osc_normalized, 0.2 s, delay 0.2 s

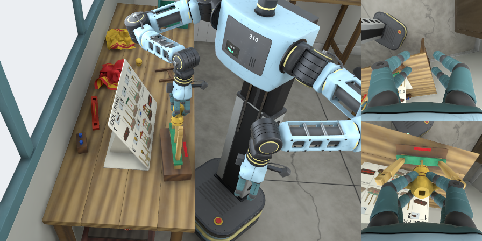R 339 -57 268, 5 -1 -100, 45 89 1, 13, tips 20 -14 130, 19 15 130, -19 15 130, -19 -15 130. L 403 330 308, -1 -2 -100, 84 54 -2, 43, tips 19 30 131, 19 -30 131, -19 -30 131, -19 30 131. Base. Camera 922 588 1098, -48 -51 -71, -78 63 7

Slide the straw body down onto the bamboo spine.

[0.000, 0.000, 0.000, 0.000, 0.000, 0.000, 1.00, 0.000, 0.000, 0.000, 0.000, 0.000, 0.000, 0.000, 0.000, 0.000, 0.000, 0.000, 0.000, 0.000, 0.000, 0.000, 0.000, 0.000, 0.000, 0.22, 0.000, 0.000, 0.000, 0.000, 0.000, 0.000, 0.000, 0.000, 0.000, 0.000, 0.000, 0.000, 0.000, 0.000, 0.000]
